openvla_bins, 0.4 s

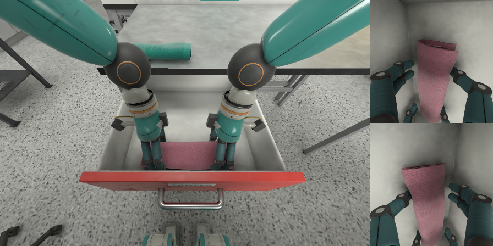R 85 85 367, -10 75 65, 0 66 -75, 70, tips 0 -45 145, 12 43 147, -12 43 146. L -69 83 367, 11 75 65, 0 -65 76, 70, tips 0 44 146, 12 -43 147, -12 -43 147. Base. Head 0 56. Camera 1027, 0 -56 -83

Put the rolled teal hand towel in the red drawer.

128 125 130 135 128 128 142 128 128 128 128 128 128 128 128 128 128 126 130 134 128 128 141 128 128 128 128 128 128 128 128 128 128 128 128 128 128
